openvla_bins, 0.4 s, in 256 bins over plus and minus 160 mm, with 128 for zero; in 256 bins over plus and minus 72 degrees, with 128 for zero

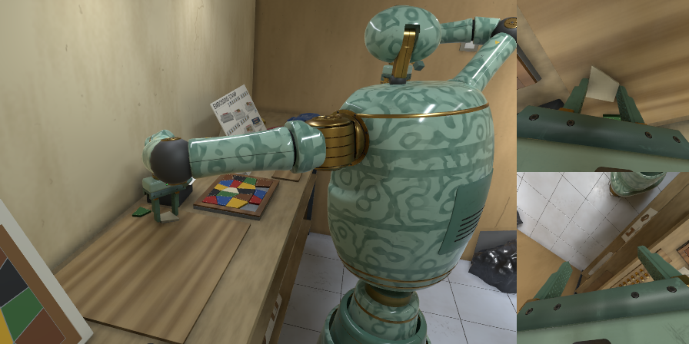R 464 -247 1301, -4 92 40, -77 22 -60, 110. L -268 122 1087, -5 92 40, -73 24 -64, 48. Base. Camera 585, 4 -92 -40

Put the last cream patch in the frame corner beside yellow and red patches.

128 128 128 128 128 128 255 140 109 123 127 141 134 99 128 128 128
